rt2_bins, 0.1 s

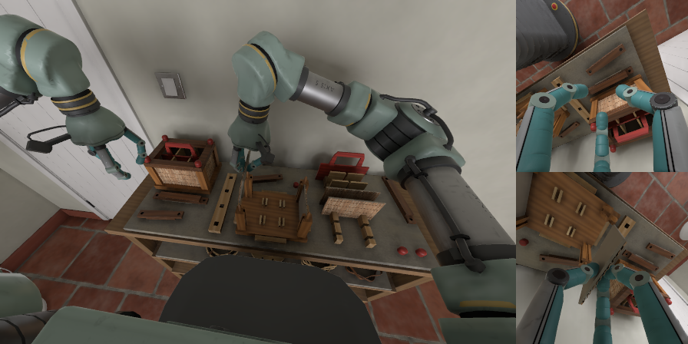R 427 92 251, 2 17 -98, -2 98 17, 1, tips 0 -12 146, 5 5 145, -5 5 144. L 373 384 265, 0 -1 -100, 0 100 -1, 44, tips 0 30 146, 26 -15 146, -26 -15 147. Base. Camera 106 14 567, 69 9 -72, 13 -99 0

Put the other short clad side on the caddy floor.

0 128 128 125 128 127 129 189 128 128 128 128 128 128 128 128 128 128 128 128 128 128 128 177 128 128 128 128 128 128 128 128 128 128 128 128
